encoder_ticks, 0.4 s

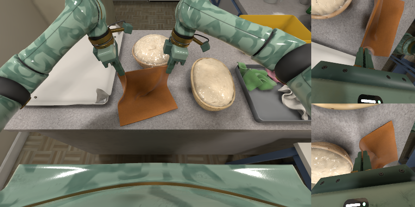R joints 79 22 -75 85 117 -107 2, 500 -52 110, -5 22 -97, -100 -4 5, 3. L joints 64 30 -51 97 122 -132 -154, 479 133 120, -5 -21 -98, -97 -20 10, 3. Torso joints 379. Base. Head 0 60. Camera 119 0 499, 50 0 -87, 0 -100 0
2946,2294,1200,3011,3381,828,2074,3,2771,2384,1464,3148,3431,549,296,3,379,0,0,2048,2049,2732

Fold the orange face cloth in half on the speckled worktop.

2941,2291,1202,3015,3352,840,2070,0,2731,2354,1499,3101,3290,608,297,6,379,0,0,2048,2049,2732
